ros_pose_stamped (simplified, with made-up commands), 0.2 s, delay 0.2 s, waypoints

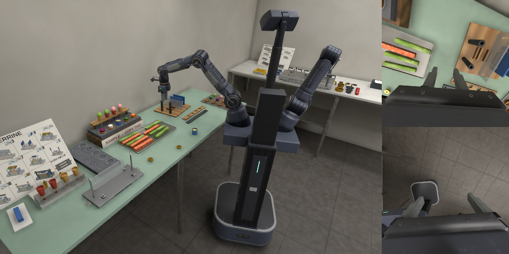R 389 -405 315, 0 0 -100, 0 -100 0, 110. L 163 701 171, 0 0 -100, 99 -16 0, 40. Base. Camera -1410 233 888, 85 14 -50, 18 -98 3
right_pose: {position: {x: 0.3886, y: -0.4052, z: 0.3151}, orientation: {x: 1.000, y: 0.000, z: -0.002, w: 0.001}}
right_gripper: {position: 0.1100}
left_pose: {position: {x: 0.1634, y: 0.7012, z: 0.1715}, orientation: {x: 0.760, y: 0.650, z: 0.000, w: 0.003}}
left_gripper: {position: 0.0397}
base: {forward: 0.0000, left: 0.0000, turn_left: 0.000}

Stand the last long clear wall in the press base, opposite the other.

right_pose: {position: {x: 0.3879, y: -0.4053, z: 0.3153}, orientation: {x: 1.000, y: 0.000, z: 0.000, w: 0.000}}
left_pose: {position: {x: 0.1620, y: 0.7012, z: 0.1717}, orientation: {x: 0.755, y: 0.656, z: 0.001, w: 0.001}}
base: {forward: 0.0686, left: -0.0193, turn_left: -0.153}
